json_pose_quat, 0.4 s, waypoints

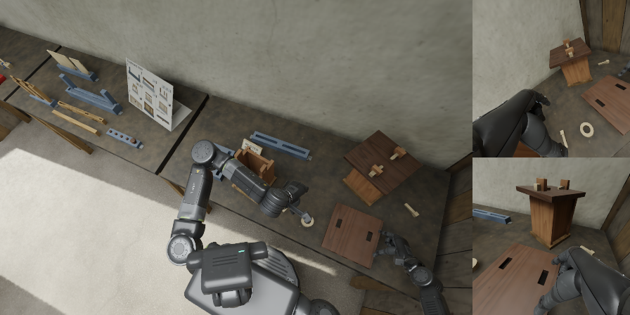R 378 -398 107, 0 52 -85, 100 1 0, 61, tips 15 -7 124, 15 94 127, 6 43 75, -10 40 66, -21 39 60. L 350 -53 294, -1 -17 -99, -99 15 -1, 60, tips 15 4 124, 15 -98 125, 6 -44 75, -10 -40 66, -21 -39 60. Base. Camera 42 -77 1251, 35 31 -89, 45 -88 -13
{"right": {"position": [0.378, -0.398, 0.107], "rotation": [0.190, -0.678, -0.683, -0.192], "gripper": 0.061, "thumb": [0.015, -0.007, 0.124], "index": [0.015, 0.094, 0.127], "middle": [0.006, 0.043, 0.075], "ring": [-0.010, 0.040, 0.066], "little": [-0.021, 0.039, 0.060]}, "left": {"position": [0.350, -0.053, 0.294], "rotation": [0.061, 0.649, -0.756, 0.061], "gripper": 0.060, "thumb": [0.015, 0.004, 0.124], "index": [0.015, -0.098, 0.125], "middle": [0.006, -0.044, 0.075], "ring": [-0.010, -0.040, 0.066], "little": [-0.021, -0.039, 0.060]}, "base": [0.000, 0.000, 0.000]}

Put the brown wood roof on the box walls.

{"right": {"position": [0.382, -0.440, 0.073], "rotation": [0.180, -0.694, -0.672, -0.189], "gripper": 0.059, "thumb": [0.015, -0.004, 0.124], "index": [0.015, 0.102, 0.125], "middle": [0.006, 0.043, 0.074], "ring": [-0.010, 0.041, 0.066]}, "left": {"position": [0.366, -0.063, 0.193], "rotation": [0.109, 0.667, -0.728, 0.111], "gripper": 0.049, "thumb": [0.015, 0.001, 0.124], "index": [0.015, -0.095, 0.125], "middle": [0.006, -0.044, 0.074], "little": [-0.021, -0.040, 0.060]}}
